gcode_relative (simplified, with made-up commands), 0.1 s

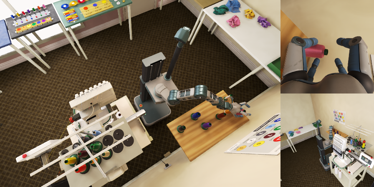R 632 551 114, 59 77 -24, 66 -30 69, 84, tips 0 -52 158, 52 0 158, 0 51 158, -52 0 157. Base. Camera 480 -475 1338, -33 18 -93, 45 89 1

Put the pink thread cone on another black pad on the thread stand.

G91 G1 X0.2 Y-0.1 Z-0.5 A0.0 B0.0 C0.0 S77.2
M100 (thumb) 0.0 6.1 0.0
M100 (index) -6.3 0.0 0.0
M100 (middle) 0.0 -5.4 -0.7
M100 (ring) 5.6 0.0 -0.7
